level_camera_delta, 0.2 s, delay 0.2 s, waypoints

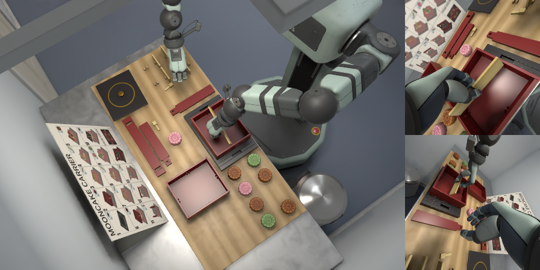R -103 1176 635, 0 100 0, 11 0 -99, 22, tips 13 23 105, 18 57 105, 3 57 105, -10 57 102. L 28 1260 470, 29 93 22, 86 -35 36, 0, tips 14 -35 104, 18 -48 104, 4 -47 102, -10 -56 102. Base. Camera 1351, -3 94 33, 100 3 0

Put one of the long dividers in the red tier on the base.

R500500500500500500501t500500500i500500500m501500499r500500500 L499511499500490500500t502484493i499508497m500505497r500500500 B500500500
